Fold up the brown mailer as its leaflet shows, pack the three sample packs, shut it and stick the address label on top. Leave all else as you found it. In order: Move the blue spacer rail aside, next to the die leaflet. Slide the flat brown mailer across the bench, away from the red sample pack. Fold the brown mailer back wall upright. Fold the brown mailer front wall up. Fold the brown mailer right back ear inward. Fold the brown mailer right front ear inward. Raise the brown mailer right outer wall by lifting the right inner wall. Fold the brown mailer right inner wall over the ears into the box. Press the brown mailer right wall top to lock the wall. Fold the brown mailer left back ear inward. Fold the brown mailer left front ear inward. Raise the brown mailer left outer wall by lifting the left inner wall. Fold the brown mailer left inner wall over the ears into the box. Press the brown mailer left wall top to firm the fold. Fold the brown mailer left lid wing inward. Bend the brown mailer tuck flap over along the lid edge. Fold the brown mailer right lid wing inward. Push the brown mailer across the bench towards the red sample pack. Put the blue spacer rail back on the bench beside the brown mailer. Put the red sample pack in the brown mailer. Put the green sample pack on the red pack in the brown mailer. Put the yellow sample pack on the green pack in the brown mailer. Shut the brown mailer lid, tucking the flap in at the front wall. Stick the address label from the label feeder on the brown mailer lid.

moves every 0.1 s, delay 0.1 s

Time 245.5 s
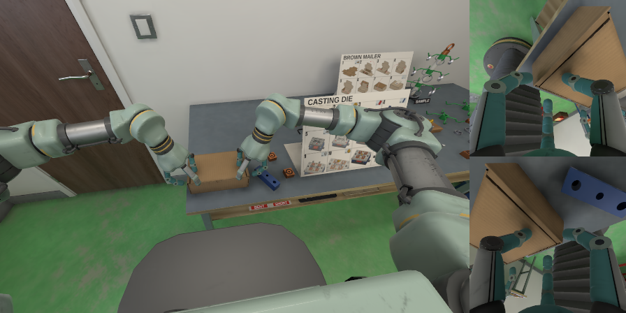C547 R510618340472595487547502412057t500463647i531518646m469518646e593561324 L463618333530595496519498598055t500535646i531482646m468482647e387554297 E492548

Rt500503500 Lt500501501
Lt500501501
hold
hold
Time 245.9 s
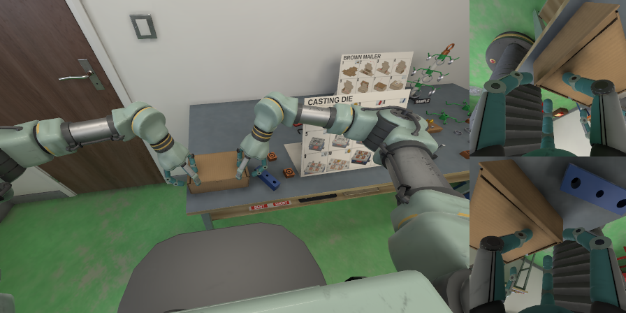C547 R510618340472595484547499412056t500464646i531518646m469518646e592561325 L463618333531595492519502598056t500536647i531482646m468482647e387555298 E492548

R502494497t500508500i494497500m506497500 L499492498t500493500i494504500m507504500
R504486496t500503500i497499500m503498500 L498484497t500488500i490506500m511506500
R505477497t500511496i485492495m515492495 L497476496t500488500m511506500
R506472496t500521491i473485487m527484487 L496472494t500497499i497502499m504502499
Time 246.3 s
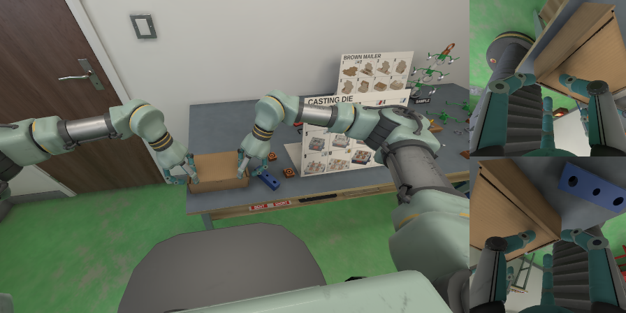C547 R510616340472595483547498412047t500469646i528516646m472516646e592561324 L463615333531595492519502598040t500527647i525486646m475486647e387553297 E492548

R511470492t500501501i500500501m500500501 L491470489t500488495i485508494m515509493
R518468489t500497504i505503505m495503505 L486468483t500498499i498501500m503502499
R523466486t500498502i501500503m499501503 L482466479t500488496i487507495m514508494e484479483
R525466486502500501500t500514494i482489491m518490491 L479466477500499501500t500504502i504498503m495497503e483476480
